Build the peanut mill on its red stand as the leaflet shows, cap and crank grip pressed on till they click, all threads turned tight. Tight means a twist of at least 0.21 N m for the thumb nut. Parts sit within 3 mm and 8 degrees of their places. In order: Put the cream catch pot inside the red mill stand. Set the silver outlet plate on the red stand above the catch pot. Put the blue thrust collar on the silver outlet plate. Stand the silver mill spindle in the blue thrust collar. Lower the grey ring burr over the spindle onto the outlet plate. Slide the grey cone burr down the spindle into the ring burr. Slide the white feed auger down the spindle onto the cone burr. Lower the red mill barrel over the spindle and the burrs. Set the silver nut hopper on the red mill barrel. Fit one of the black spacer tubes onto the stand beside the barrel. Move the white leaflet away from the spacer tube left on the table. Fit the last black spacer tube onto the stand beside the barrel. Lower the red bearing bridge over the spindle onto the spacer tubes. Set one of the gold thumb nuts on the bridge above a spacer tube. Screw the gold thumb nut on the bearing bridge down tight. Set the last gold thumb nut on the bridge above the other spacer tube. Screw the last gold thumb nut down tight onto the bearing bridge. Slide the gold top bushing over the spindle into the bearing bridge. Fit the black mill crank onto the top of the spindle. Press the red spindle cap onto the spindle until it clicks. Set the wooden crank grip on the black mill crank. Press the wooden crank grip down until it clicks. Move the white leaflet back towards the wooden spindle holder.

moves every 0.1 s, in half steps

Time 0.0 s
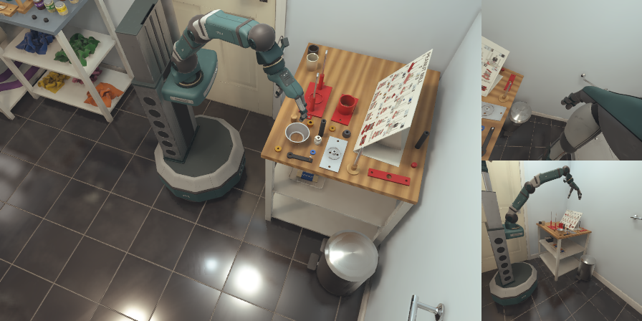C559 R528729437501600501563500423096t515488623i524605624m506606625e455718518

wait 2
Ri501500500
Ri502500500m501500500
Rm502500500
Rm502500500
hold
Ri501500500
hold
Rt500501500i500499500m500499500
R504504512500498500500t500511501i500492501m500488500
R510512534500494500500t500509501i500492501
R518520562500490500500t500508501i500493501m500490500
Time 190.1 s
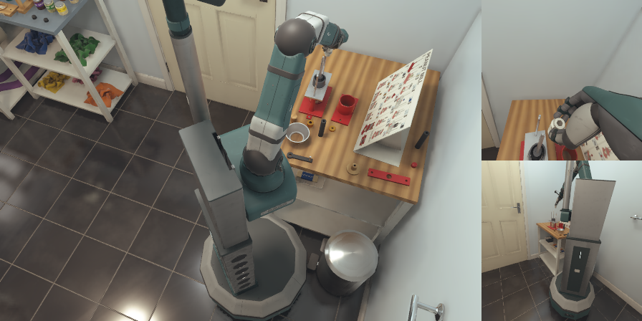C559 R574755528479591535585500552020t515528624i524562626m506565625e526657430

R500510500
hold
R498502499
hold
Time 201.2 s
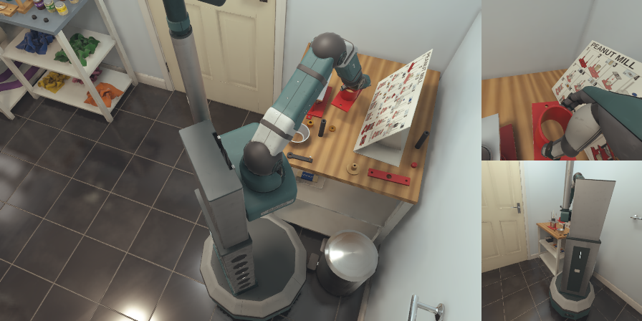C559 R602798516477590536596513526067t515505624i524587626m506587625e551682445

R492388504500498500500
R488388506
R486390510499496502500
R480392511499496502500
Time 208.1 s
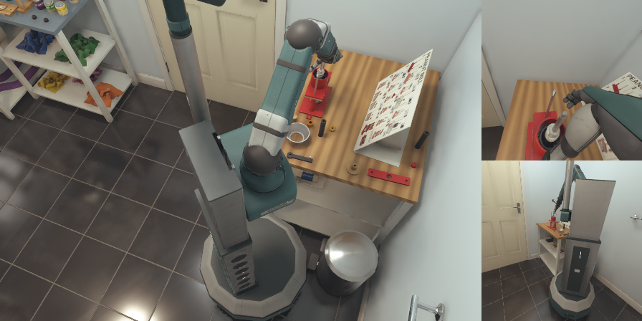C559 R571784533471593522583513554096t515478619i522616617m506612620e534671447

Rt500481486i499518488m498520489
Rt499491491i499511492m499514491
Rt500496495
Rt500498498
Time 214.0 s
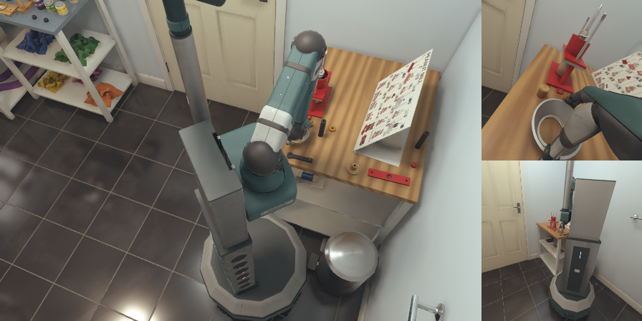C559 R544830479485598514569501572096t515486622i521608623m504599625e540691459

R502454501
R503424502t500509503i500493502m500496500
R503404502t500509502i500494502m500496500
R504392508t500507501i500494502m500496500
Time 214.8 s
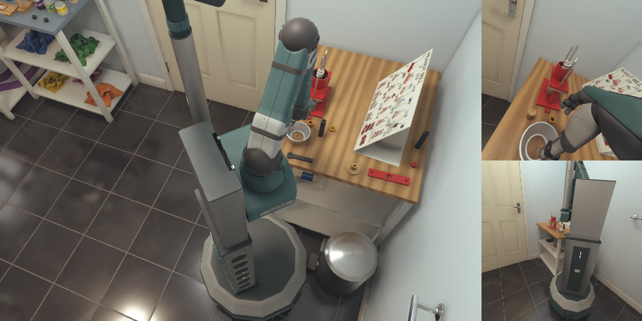C559 R545801481485598514569500572078t515500625i521597626m504589625e530664439

Rt500501499i500497499m500495500
Rt500504500i500496500m500495500
Rt500505500i500496500m500495500
Rt500505500i500495500m500495500
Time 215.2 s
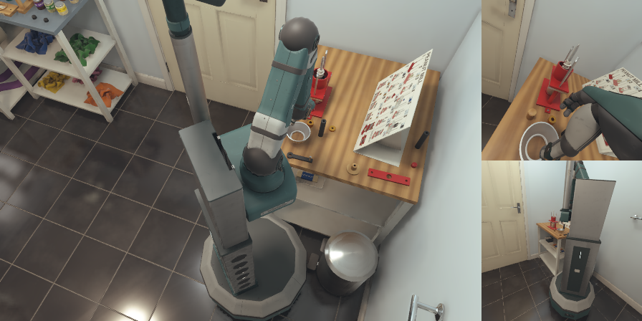C559 R545802481485598514569500572071t516502624i521593625m504583625e530664439

Rt500505500m500495500
R501500498500506503500t500488500i500510500m500520500
R502504497503514510500t500478496i500524494m500533496
R502508497506522516500t497475493i500525492m500534493
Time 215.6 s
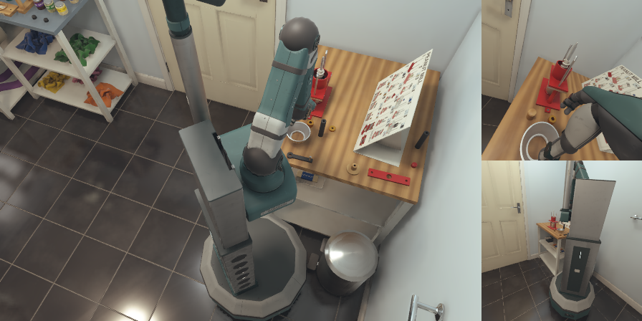C559 R545802481484598515571501571081t515498625i521597626m504591626e530664439

R502510497506528519500t498483492
R502514494508530520500t500490495
R503522492508530520500
R502540494507526517500t501498499
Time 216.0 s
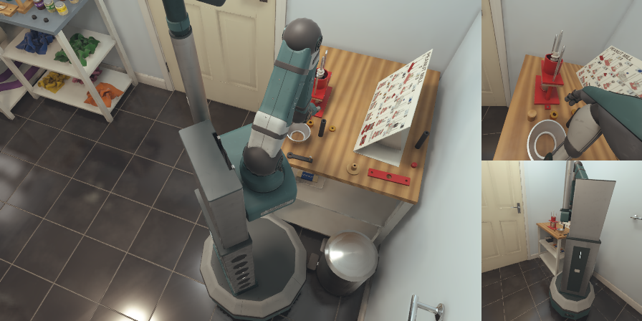C559 R545804481475594524583508556096t514477617i521617618m504617619e532667442

R502560497505522513500t501500500
R502570497503514510500t500501500
R502564497
R501546498
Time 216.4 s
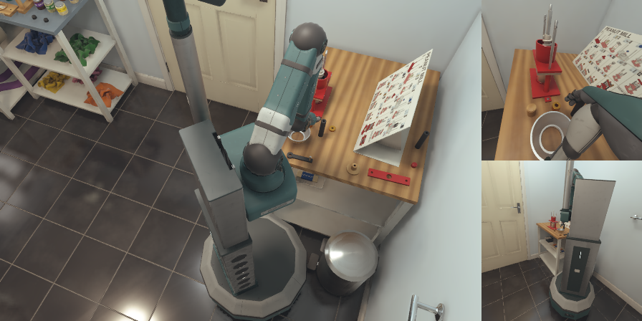C559 R545817481470590530588514544096t515477617i521617618m504618619e539679451

R501528498
R501514498
R501508498
hold
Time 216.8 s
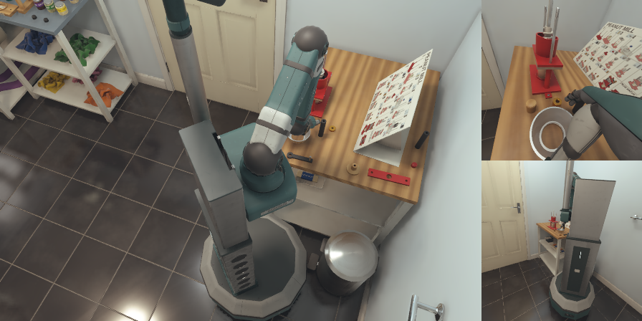C559 R546822480470591530588514544096t515477617i521617618m504618619e540683454

hold
hold
R500518500
R501534498
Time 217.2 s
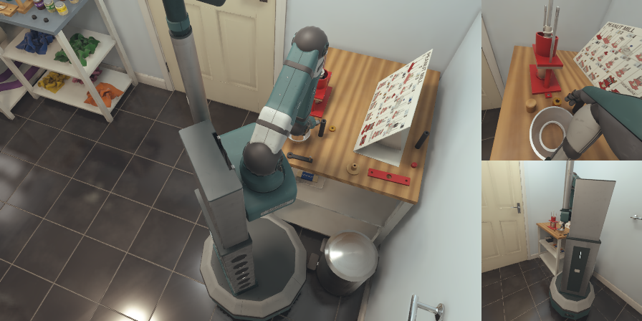C559 R546823480470590531588514545096t515477617i521617618m504618619e541685455

R501542498
R501538498
R501524498
hold
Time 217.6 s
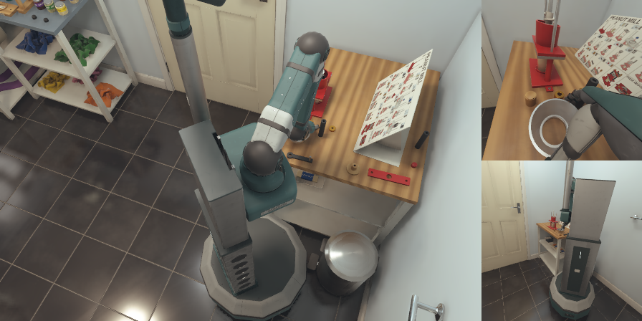C559 R546830480470591530588514544096t515477617i521617618m504618619e543693459

hold
Rt500503501i500493504m500494503
Rt500505502
Ri500492504m500495503
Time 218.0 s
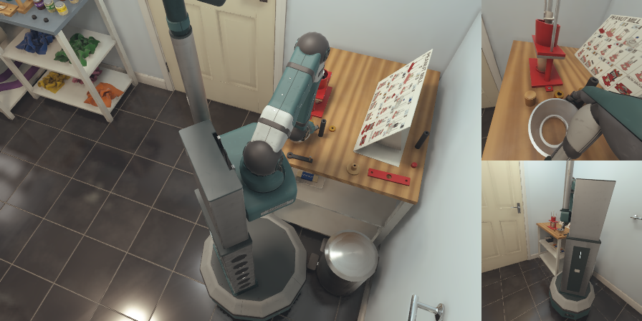C559 R546830480471591530589514544096t515480618i521611621m504613622e543693459

Rt500503502i500493504m500496503
Rm500496503
Ri501500500m500495503
Rt500496498i500502499m500494502
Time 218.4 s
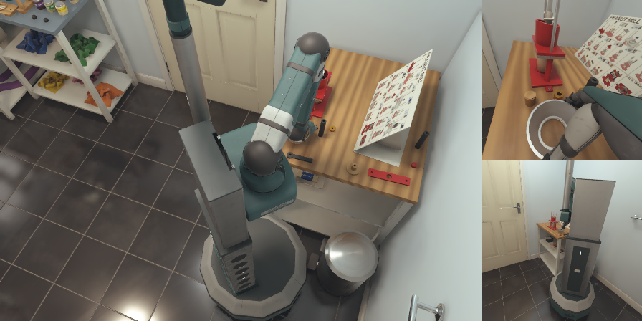C559 R546830480471591531589514544096t515482620i521607623m504608625e543693459

Rm500494501
Rm500495500
Rm500496500
Rm500496500
Rm500495500
hold
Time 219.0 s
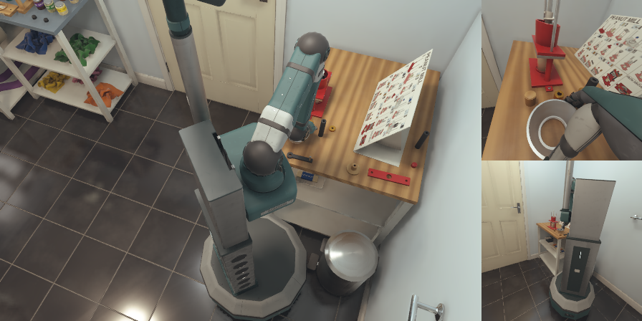C559 R546830480471591530589514544096t515478618i521609623m504598625e543693459

Rm500495500
Rm500495500
Rm500495500
Rm500495500
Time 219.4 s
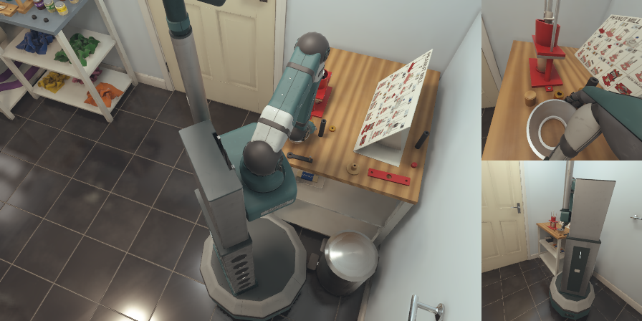C559 R546830480471591530589514544096t515478618i521609623m504593625e543693459

Rm500495500
Rt500504502i500498501m499500500
R500500500t500507503i500495502m499500500
Rt500511504i500492503m500498500
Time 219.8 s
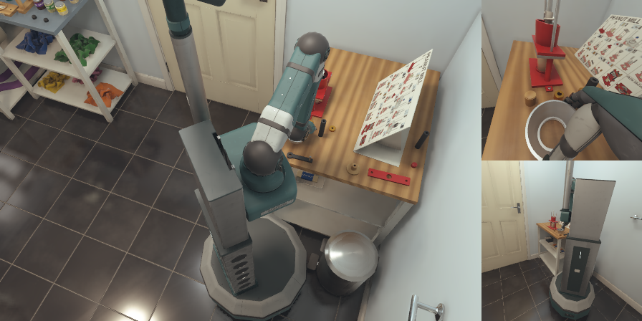C559 R546830480471591530589514544096t515483620i521606624m504591625e543693459

Rt500510503i500492502m500496499
Rt500509503i500494502
Rt500509502i500493502m500494499
Rt500508502i500494502
hold
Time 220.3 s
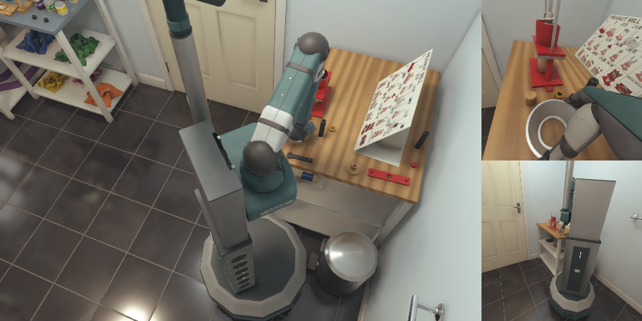C559 R546830480470591530588514544096t516486622i521604625m504591625e543692459

Rt499508502i500493502
hold
hold
R503478500
R502452501
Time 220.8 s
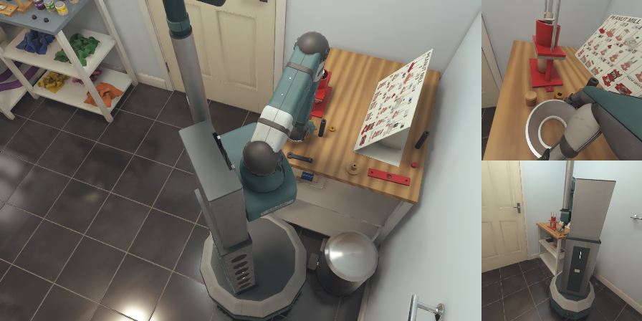C559 R546829480470590530588514544096t516486622i521604625m503591625e542691458

R497424508500498500500
R492406519500496500500t498507501m501493500
R484400533500492500500
R479400544500488500500
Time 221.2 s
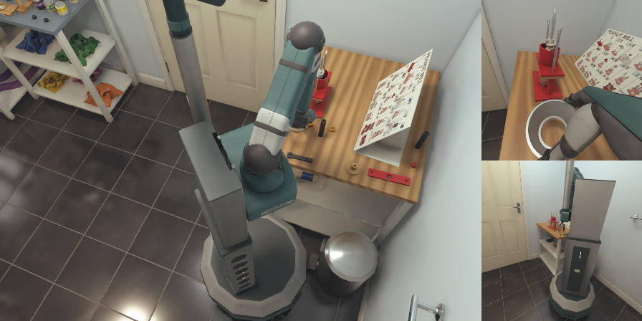C559 R544811484469590530587514547096t515487622i521604625m504591625e534673448

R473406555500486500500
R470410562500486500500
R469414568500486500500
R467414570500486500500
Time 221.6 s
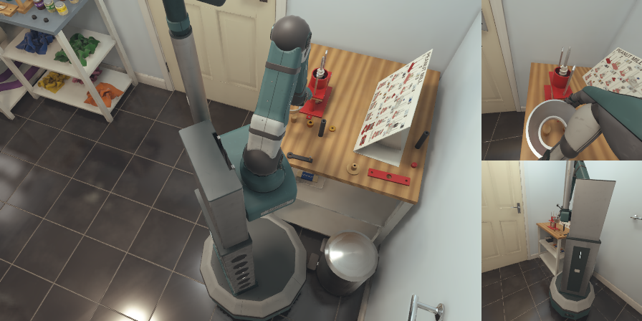C559 R539793496467591526582514555096t515486622i522604625m504591625e523659436

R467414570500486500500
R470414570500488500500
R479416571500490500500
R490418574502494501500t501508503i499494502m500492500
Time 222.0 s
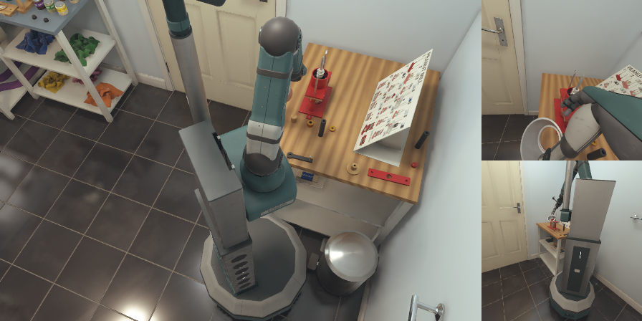C559 R534775510465591523577514562084t514492623i521598626m504585625e516654428

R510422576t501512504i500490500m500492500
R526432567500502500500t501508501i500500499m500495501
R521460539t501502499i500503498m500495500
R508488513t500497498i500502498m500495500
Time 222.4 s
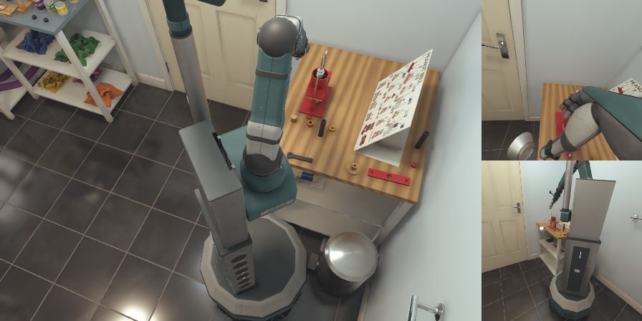C559 R537762523464591523577514562069t515502625i521595626m504578626e515653427

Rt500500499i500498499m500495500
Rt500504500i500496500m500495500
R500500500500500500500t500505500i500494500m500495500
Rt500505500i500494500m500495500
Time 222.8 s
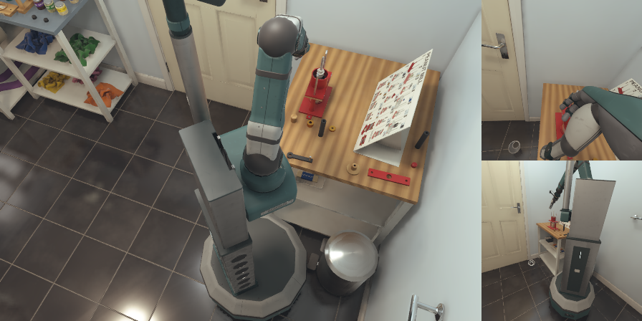C559 R537762523464591523577514562063t515503625i521591625m504571625e516653427

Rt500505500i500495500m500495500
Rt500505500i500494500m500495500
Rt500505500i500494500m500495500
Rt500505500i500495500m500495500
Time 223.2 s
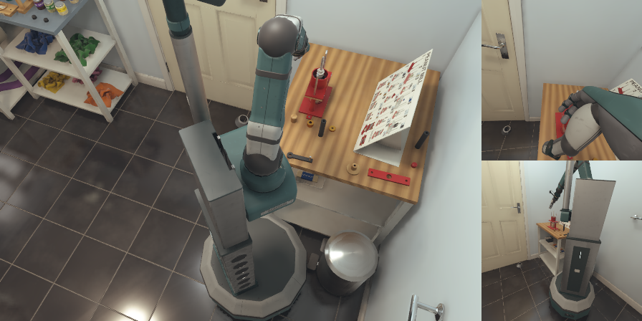C559 R537762523464591523577514562050t515508624i521583625m504565625e516653427

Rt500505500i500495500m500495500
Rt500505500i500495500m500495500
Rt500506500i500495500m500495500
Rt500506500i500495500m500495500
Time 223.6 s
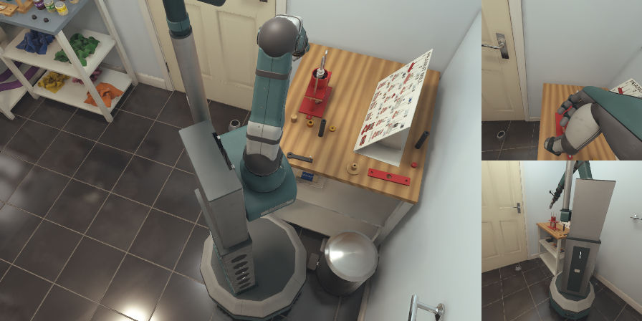C559 R537762523464591523577514562039t515514624i521577625m504559626e516653427

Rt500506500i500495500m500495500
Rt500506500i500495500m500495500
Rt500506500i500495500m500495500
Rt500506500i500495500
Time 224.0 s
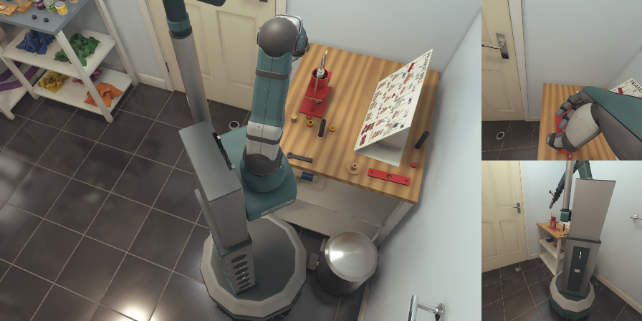C559 R537762523464591523577514562025t515522625i521571625m504553626e516653427

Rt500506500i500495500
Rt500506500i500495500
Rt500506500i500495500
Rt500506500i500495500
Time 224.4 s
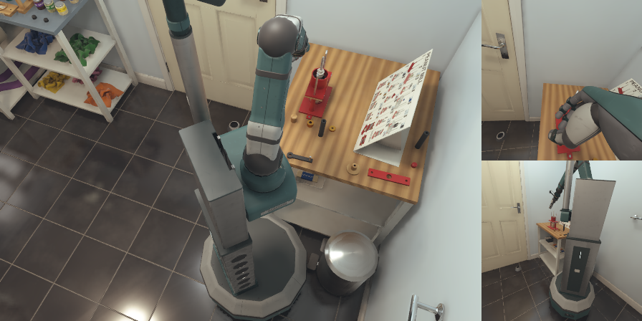C559 R537762523464591523577514562014t515529625i521565625m505551626e516653427

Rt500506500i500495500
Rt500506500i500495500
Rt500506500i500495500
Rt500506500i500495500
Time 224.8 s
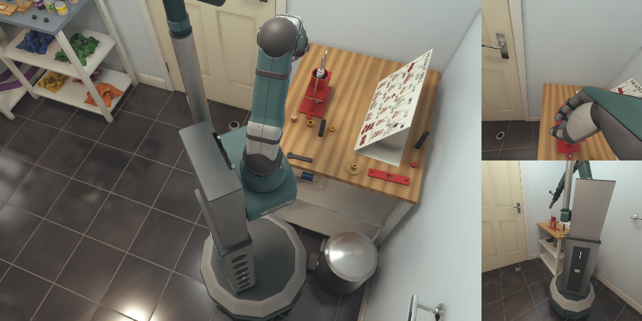C559 R537762523464591523577514562004t516536625i521559625m505551626e516653427

Rt499502500i501500501
Rt499488502i501514503m499510502
Rt499469502i502530503m500523504
Rt500460500i502542498m501542502
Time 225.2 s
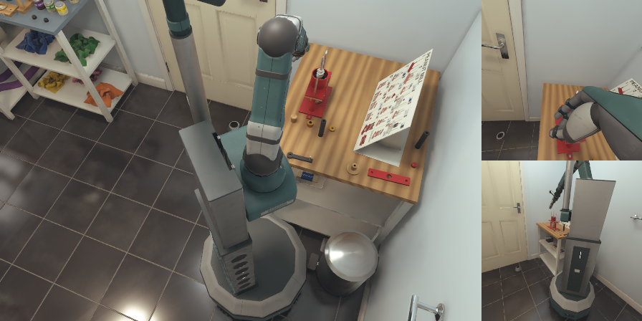C559 R537762523464591523577514562025t515526627i522571629m504561628e516653427

Rt501467498m502541499
Rt501478497i501520496
Rt500487497i501509498m501514497
Ri500504499m501508498
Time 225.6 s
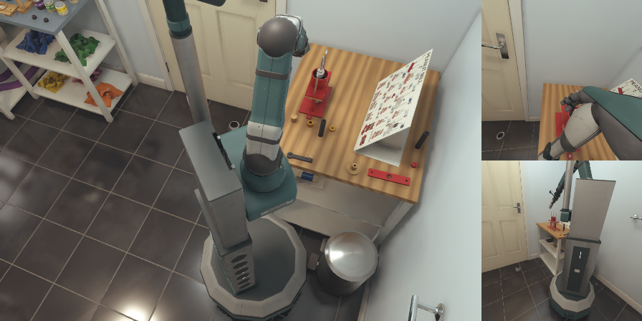C559 R537762523464591523577514562096t515492624i524605625m506601627e516653427

hold
hold
B497500500
B488500500
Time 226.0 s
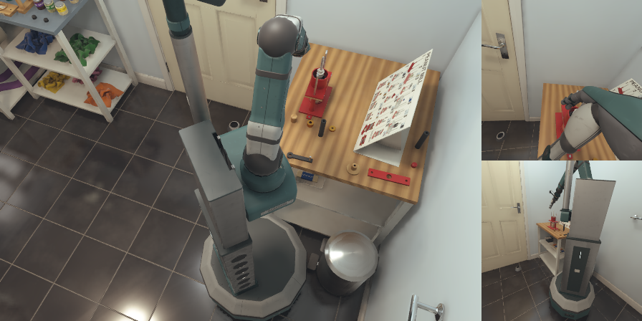C559 R537762523464591523577514562096t515488623i524606624m507606626e515653427

B476500500
B463500500
B452500500
B443500500
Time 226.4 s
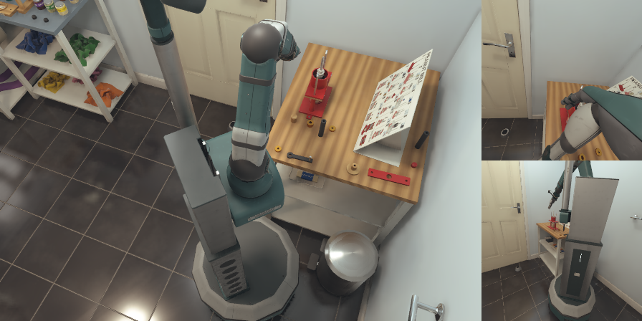C559 R524762518464590523577514562096t515488623i524606624m507606626e503653422

B437500500
B433500500
B431500500
B432500500
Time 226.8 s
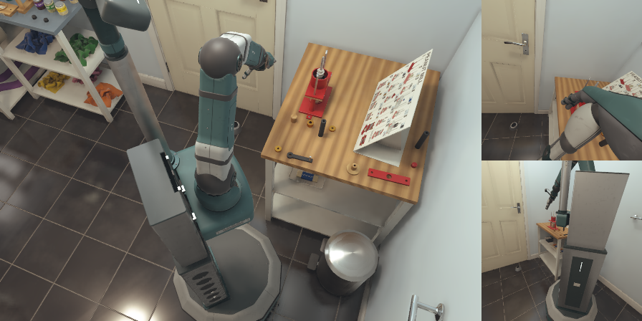C559 R499762507464591523577514562096t515488623i524606624m507606626e478653411

B434500500
B439500499
B447500499
B457500500
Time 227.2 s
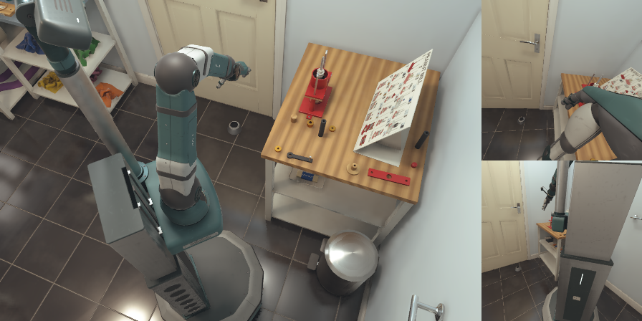C559 R476762497465591523577514562096t515488623i524606624m507606626e455653401

B468500500
B481500500
B493500501
B499500505
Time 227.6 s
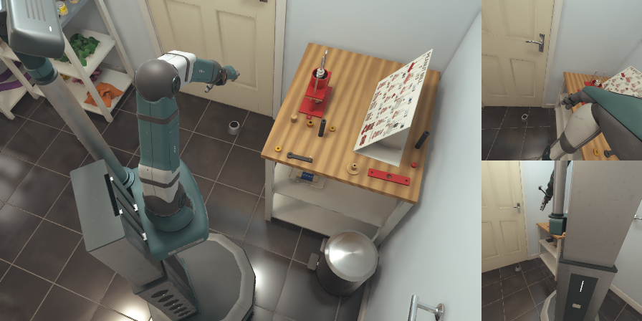C559 R468762493465591523577514562096t515488623i524606624m507606626e446653398

B501500512
B500500521
B500500529
B500500537
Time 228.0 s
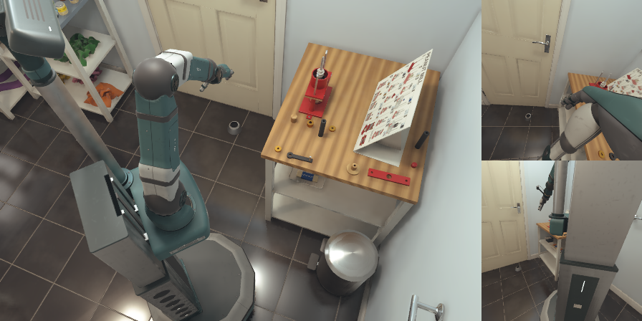C559 R461762496463591521574514566096t515488623i524606624m507606626e444653399

R500500500 B501500544
B500500551
R497500500 B500500557
B500500563
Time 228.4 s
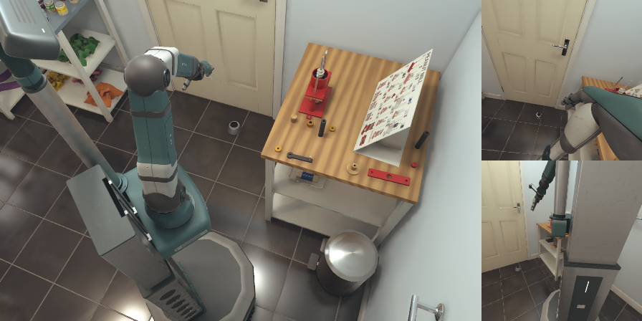C559 R441762500461590516564514576096t515488623i524606624m507606626e438653402

B500500569
B500500574
R498498499 B500500578
B500500582
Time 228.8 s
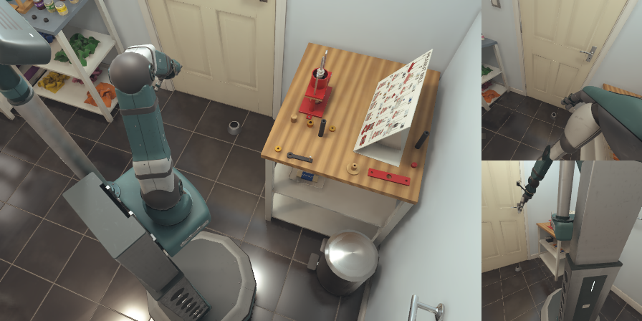C559 R411762501458590507546514587096t515488623i524606624m507606626e429653404

B500500584
B500500587
B500500589
B500500590
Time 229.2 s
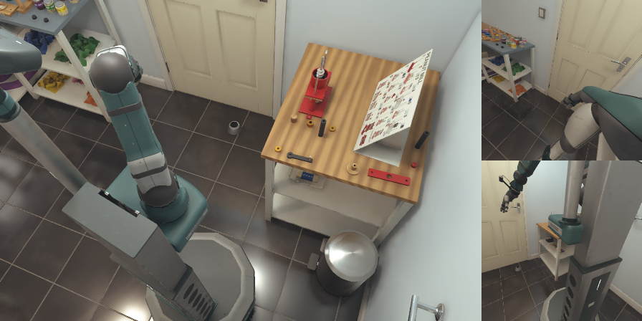C559 R377762494458590497524514596096t515488623i524606624m507606626e417653404

R498500499 B500500589
B500500588
B500500587
B500500584
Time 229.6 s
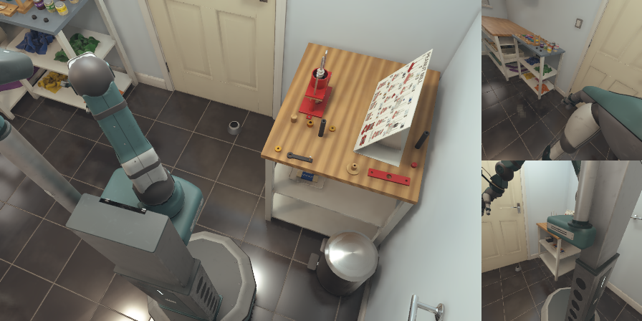C559 R344762478460590486499514599096t515488623i524606624m507606626e406653402

B500500581
B500500577
B500500573
B500500568
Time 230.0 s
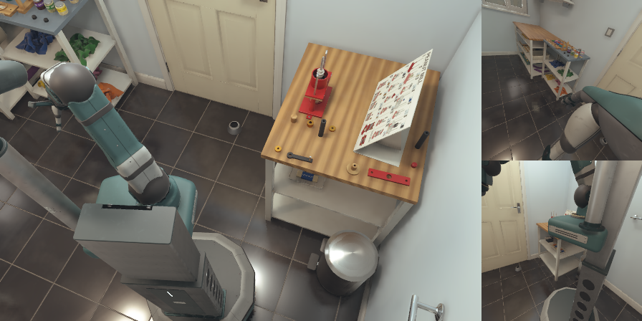C559 R319762458464590478477514596096t515488623i524606624m507606626e396653397

R502500501 B500500563
B500500556
B500500549
B500500543
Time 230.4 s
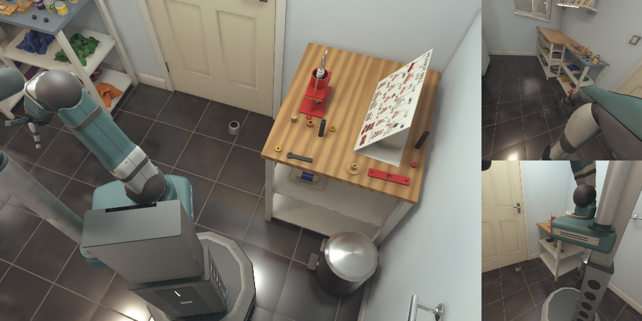C559 R304762440468591472462514591096t515488623i524606624m507606626e390653392

B500500535
R502500501 B500500527
B500500519
B500500512
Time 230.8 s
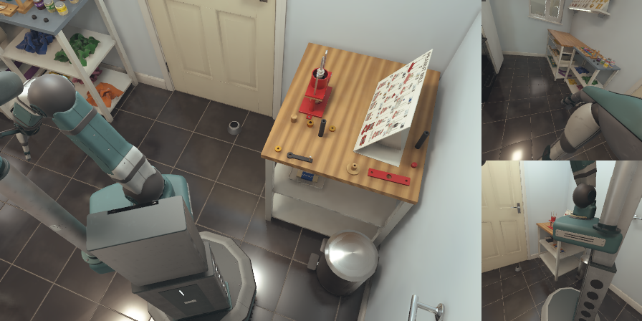C559 R298762430470591470454514588096t515488623i524606624m507606626e387653390

R502500501 B501500504
B506500498
B515500494
B525500490
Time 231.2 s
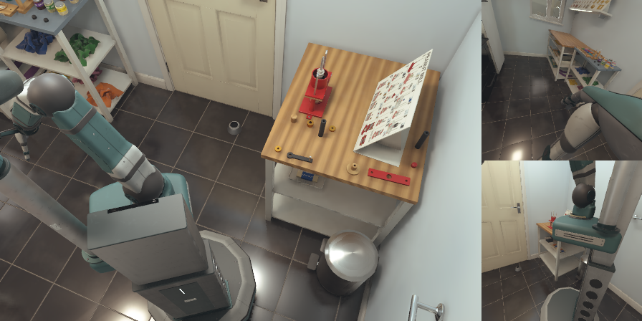C559 R297762432470591470454514588096t515488623i524606624m507606626e387653392

B534500487
B542499484
B550499482
B557499480
